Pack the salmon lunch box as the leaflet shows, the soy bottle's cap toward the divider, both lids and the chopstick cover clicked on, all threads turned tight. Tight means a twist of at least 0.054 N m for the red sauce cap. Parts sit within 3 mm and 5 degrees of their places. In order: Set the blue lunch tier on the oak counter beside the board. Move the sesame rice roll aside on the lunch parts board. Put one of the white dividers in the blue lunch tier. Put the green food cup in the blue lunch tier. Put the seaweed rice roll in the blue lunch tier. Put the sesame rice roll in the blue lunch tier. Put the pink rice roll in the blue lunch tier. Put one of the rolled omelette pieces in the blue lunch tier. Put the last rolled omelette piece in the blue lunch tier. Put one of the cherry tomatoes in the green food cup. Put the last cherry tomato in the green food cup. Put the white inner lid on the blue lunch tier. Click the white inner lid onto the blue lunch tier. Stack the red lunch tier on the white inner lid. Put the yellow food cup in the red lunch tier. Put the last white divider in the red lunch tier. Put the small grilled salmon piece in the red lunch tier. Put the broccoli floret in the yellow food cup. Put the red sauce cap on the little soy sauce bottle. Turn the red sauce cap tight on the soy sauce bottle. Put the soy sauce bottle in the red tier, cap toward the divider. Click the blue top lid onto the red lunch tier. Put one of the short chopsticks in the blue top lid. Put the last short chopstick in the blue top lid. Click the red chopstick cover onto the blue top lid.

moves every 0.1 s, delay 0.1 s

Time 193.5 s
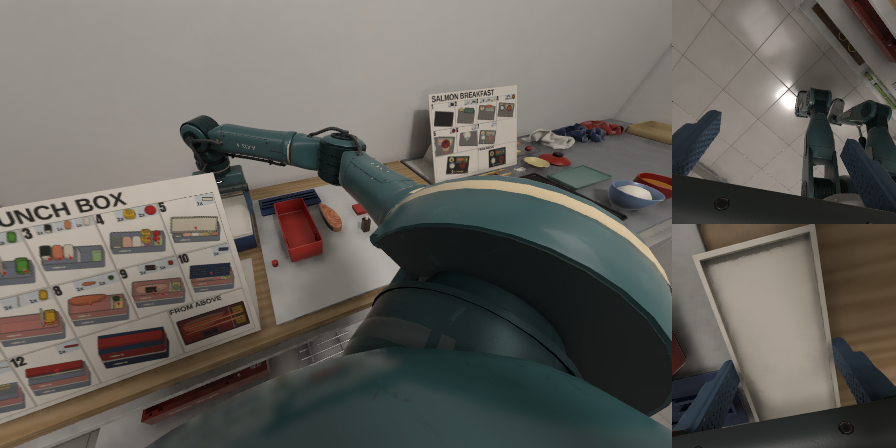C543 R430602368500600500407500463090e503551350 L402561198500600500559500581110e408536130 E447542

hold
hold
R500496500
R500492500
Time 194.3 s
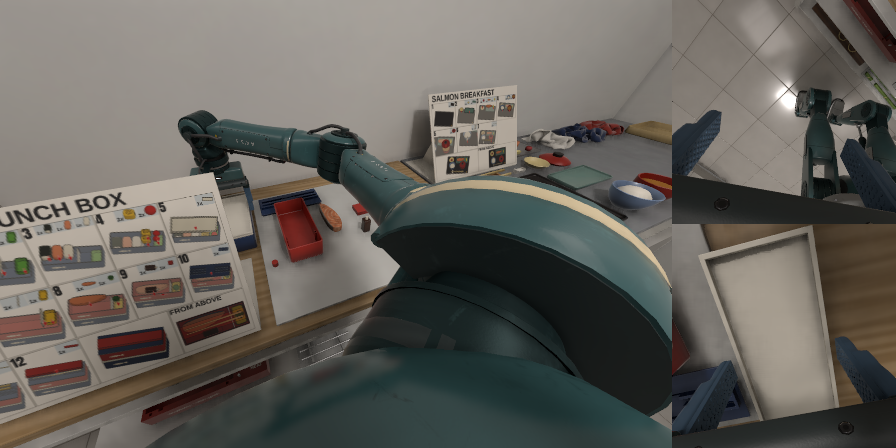C543 R430599368500600499407500463091e503550350 L402561198500600500559500581110e409536130 E447542

hold
hold
R500500500
hold
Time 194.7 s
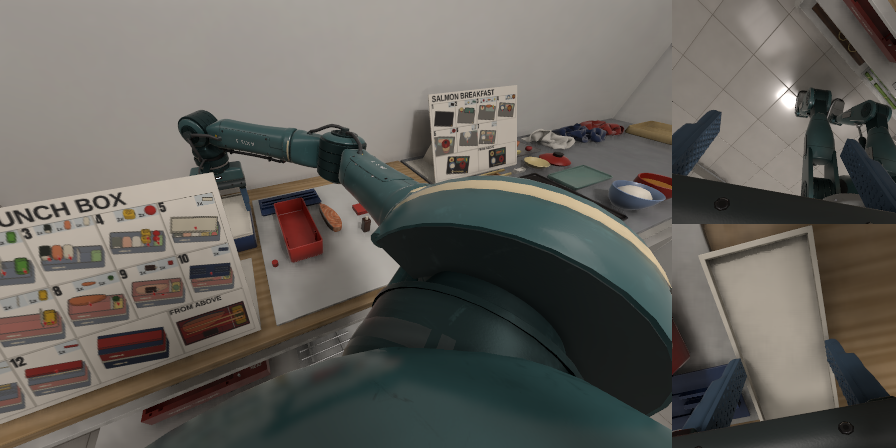C543 R430599368500600499407500463070e503550350 L402561198500600500559500581110e408536130 E447542

R500502500
R500504500
R500507500
R500509500
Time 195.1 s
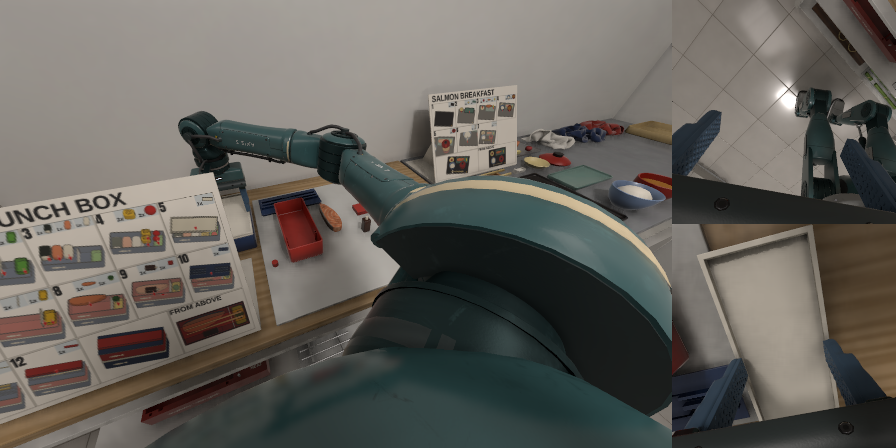C543 R430600368500600500407500463071e503550350 L402561198500600500559500581110e408536131 E447542

R500512500
R500515500
R500515500
hold
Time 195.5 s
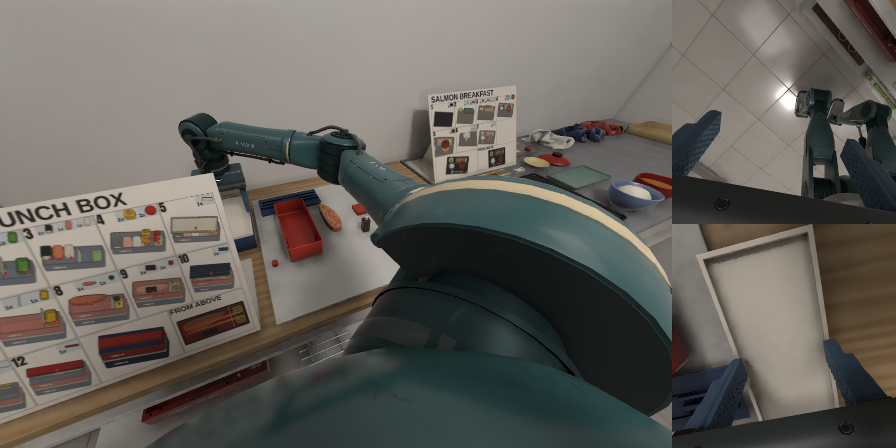C543 R429600368500600500407500463071e502551350 L402561199500600500559500581110e408536131 E447542

R500511500
R500508500
R500505500
R500504500
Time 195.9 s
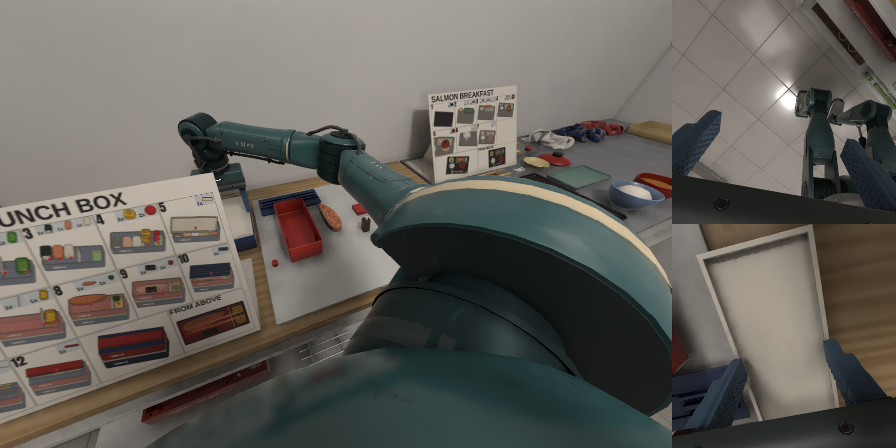C543 R430600368500600500407500463071e502551350 L402561198500600500559500581110e408536131 E447542

R500503500
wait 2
R500498500
R501491500
R508480501
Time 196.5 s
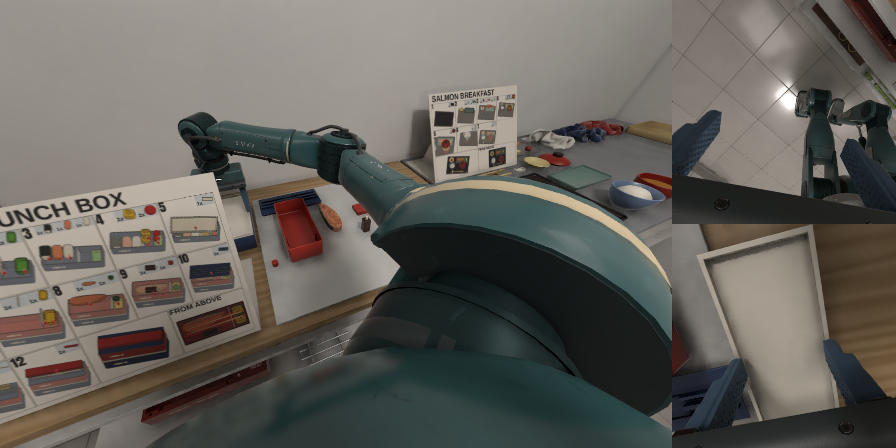C543 R430599368500600500407500463071e503550350 L402561198500600500559500581110e409536130 E447542

R518474501
R532481502
R544492503500500500528
R549498500
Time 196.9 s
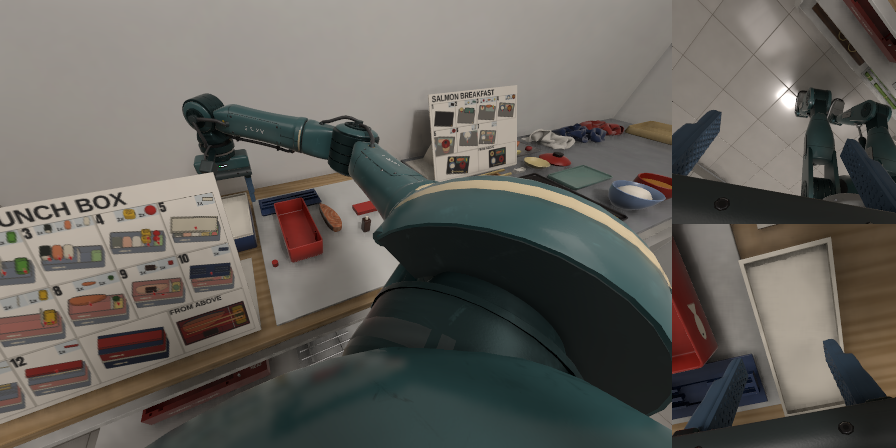C543 R440591369500600500407500463071e516548354 L402561198500600500559500581110e409536131 E447542

R549498495
R546497486
R543497478
R540498472e542495497
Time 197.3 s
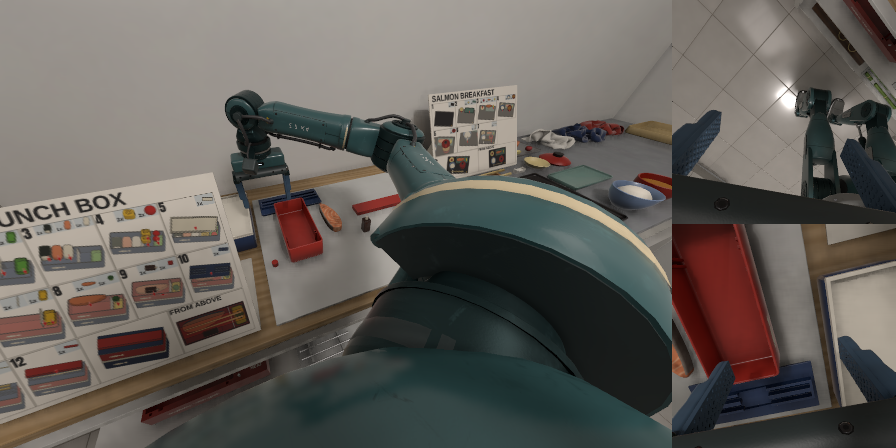C543 R460589365499600500407499463098e537548355 L402561198500600500559500581110e408536130 E447542

R536500467e538493495
R531506468
R525512473500501500500
R514510484
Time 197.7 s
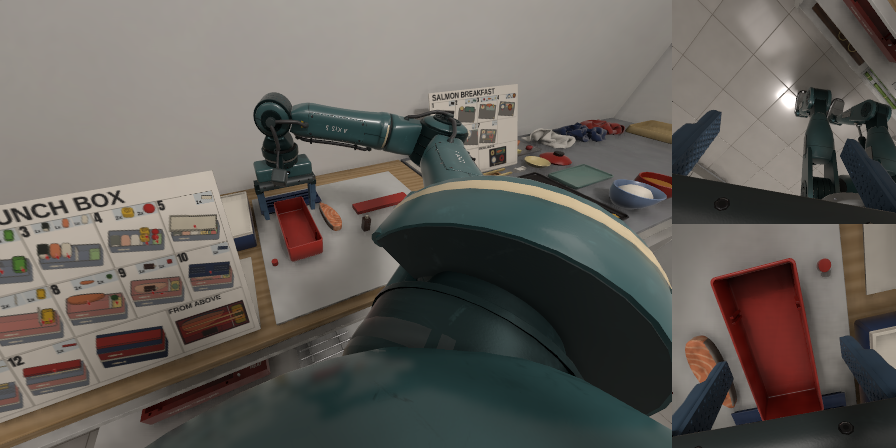C543 R475590352499600500407499463099e552545353 L402560198500600500559500581110e408536131 E447542

R504503494499500500500
hold
hold
R497505510
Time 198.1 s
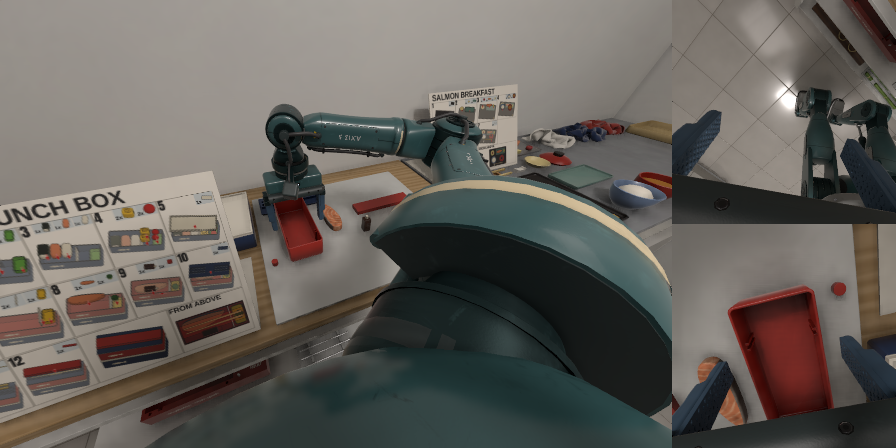C543 R478592349499600500407499463099e553545352 L402560198500600500559500581110e408536131 E447542

R493509520
R492511523
R493511522500499500500
R495513515
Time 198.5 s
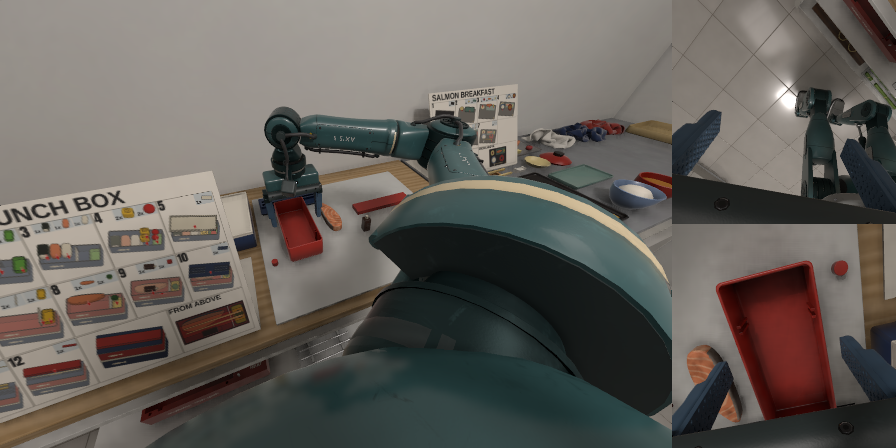C543 R475595357499600499407499463099e550547353 L402560198500600500559500581110e408536131 E447542

R498516506
R499517501
R500516501
R500510500
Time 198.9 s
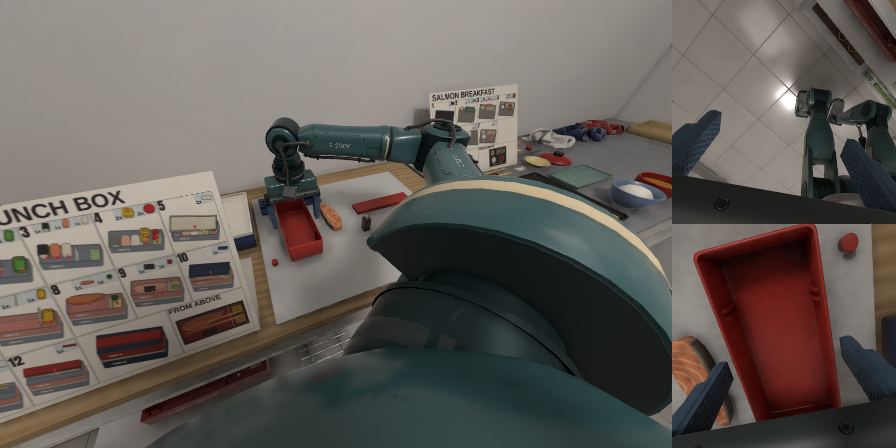C543 R474602360499600499407499463099e549549353 L402560198500600500559500581110e408536131 E447542

R500504500
hold
R500500500500500500460
R500500500500500500460
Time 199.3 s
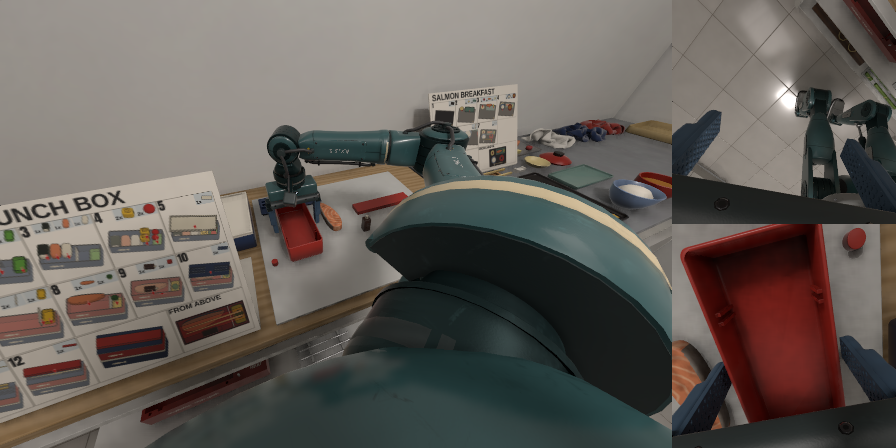C543 R474604360499600500407499463099e550549353 L402560198500600500559500581110e408536131 E447542

R500500500500500500460
R500500500500500500460
R500500500500500500490
R500500500500500500490
